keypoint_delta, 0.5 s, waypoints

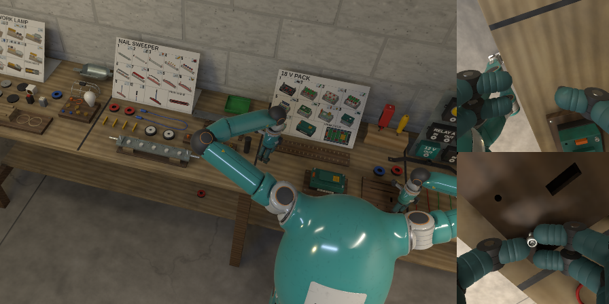R 805 1468 963, 0 100 0, 76 0 65, 2, tips 0 -11 129, 12 9 131, -12 7 130. L 243 1314 1105, 0 100 0, 56 0 83, 33, tips 0 26 129, 12 -24 131, -12 -24 131. Base. Camera 1485, 5 76 65, 100 -6 0

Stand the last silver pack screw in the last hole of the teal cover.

R498473501503500503496500497t500500500i500498499m500500500 L500500500502500504497500496t500500500i500500500m500500500 B500500500
